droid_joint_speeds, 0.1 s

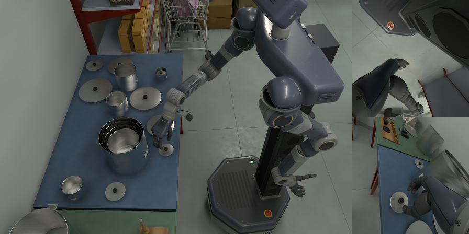R joints 29 33 -73 90 29 -60 4, 481 9 889, 2 2 -100, 74 68 3, 44, tips 15 17 124, 24 76 125, 6 76 125, -10 40 66, -21 39 59. L joints 0 -42 0 59 0 -59 0, -209 194 646, -98 -1 -19, -19 0 98, 96, tips 15 21 118, 21 -115 119, 4 -115 120, -13 -116 117, -28 -113 96. Torso joints 666. Base. Camera 437 828 2051, -2 -64 -77, -99 11 -7

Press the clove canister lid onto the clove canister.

[-0.07, 0.02, 0.02, -0.06, 0.00, 0.03, 0.03, 0.54, 0.000, 0.000, 0.000, 0.000, 0.000, 0.000, 0.000, 0.000, 0.000, 0.000, 0.000, 0.000, 0.000, 0.000, 0.000, 0.00, 0.00, 0.00, 0.00, 0.00, 0.00, 0.00, 0.00, 0.000, 0.000, 0.000, 0.000, 0.000, 0.000, 0.000, 0.000, 0.000, 0.000, 0.000, 0.000, 0.000, 0.000, 0.000, 0.000, 0.000, 0.000, 0.00]
